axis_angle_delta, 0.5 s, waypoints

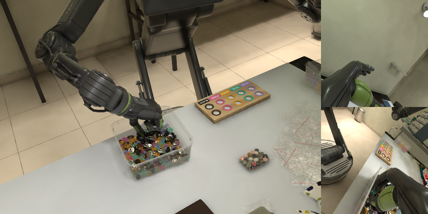R 446 -235 26, -1 0 -100, -22 98 0, 6, tips 15 36 124, 24 58 125, 6 54 125, -10 40 65, -21 39 59. L 544 131 390, 38 -92 -12, -91 -35 -22, 96, tips 15 12 123, 21 -106 124, 4 -106 125, -13 -107 122, -28 -104 102. Camera 1066 -311 602, -77 15 -62, 26 96 -9

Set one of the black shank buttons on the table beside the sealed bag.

right position: -0.1 0.0 2.2; gripper: 0.0; thumb: 0.1 0.3 0.0; index: 0.0 -0.3 -0.1; middle: 0.0 -0.3 -0.1; ring: 0.0 0.0 -0.5; little: 0.1 0.0 -0.4
left position: 0.0 0.0 0.0
